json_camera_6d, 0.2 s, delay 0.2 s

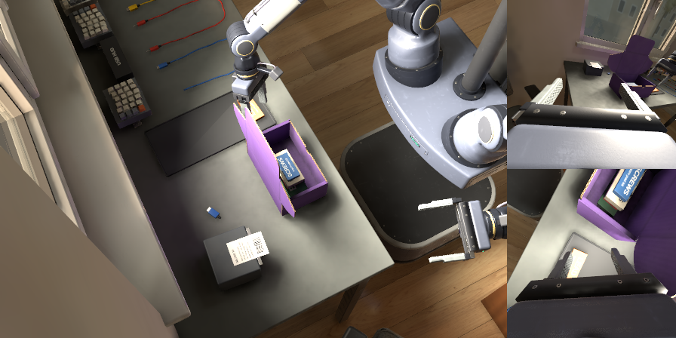R 7 -163 1561, 15 68 72, -46 70 -55, 74. L 400 145 1314, -99 14 6, -12 -95 30, 110. Base. Camera 1431, -4 -43 -90
{"right": {"position": [0.007, -0.163, 1.561], "rotation": [0.876, 0.243, -0.415, -0.456, 0.696, -0.554], "gripper": 0.074}, "left": {"position": [0.400, 0.145, 1.314], "rotation": [-0.097, -0.286, -0.953, -0.119, -0.948, 0.297], "gripper": 0.110}, "base": [0.000, 0.000, 0.000]}

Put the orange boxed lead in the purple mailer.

{"right": {"position": [-0.006, -0.186, 1.591], "rotation": [0.706, 0.292, -0.645, -0.655, 0.616, -0.438], "gripper": 0.068}, "left": {"position": [0.400, 0.145, 1.314], "rotation": [-0.096, -0.287, -0.953, -0.119, -0.947, 0.297], "gripper": 0.110}, "base": [0.000, 0.000, 0.000]}
